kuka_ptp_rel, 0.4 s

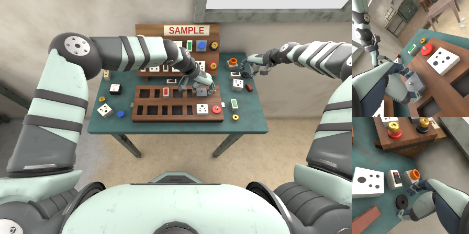R joints 114 32 7 66 -13 -25 -52, 632 -342 24, 0 0 -100, 87 50 0, 48, tips 13 9 104, 20 69 105, 5 70 105, -8 34 55. L joints 105 2 58 76 22 -24 -85, 504 -113 42, 0 0 -100, -7 100 0, 39, tips 10 -13 104, 21 -64 105, 6 -65 105, -9 -36 46. Torso joints 658. Base. Head 0 63. Camera 116 -2 571, 45 0 -89, 0 -100 0

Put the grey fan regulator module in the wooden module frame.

R: PTP_REL {A1 -1.75, A2 0.10, A3 0.33, A4 -0.65, A5 -0.61, A6 0.90, A7 -0.26}
R: GRIP(34.8)
R: SET_thumb({thumb_x 0.1, thumb_y 4.2, thumb_z 0.0})
R: SET_index({index_x 0.0, index_y -5.7, index_z 0.0})
R: SET_middle({middle_x 0.0, middle_y -5.7, middle_z 0.0})
L: PTP_REL {A1 0.77, A2 -0.18, A3 -0.33, A4 -0.68, A5 -0.78, A6 -2.94, A7 -2.10}
L: GRIP(41.9)
L: SET_thumb({thumb_x -0.9, thumb_y 9.2, thumb_z 0.8})
L: SET_index({index_x 0.3, index_y -5.4, index_z 0.4})
L: SET_middle({middle_x 0.3, middle_y -6.6, middle_z 0.8})
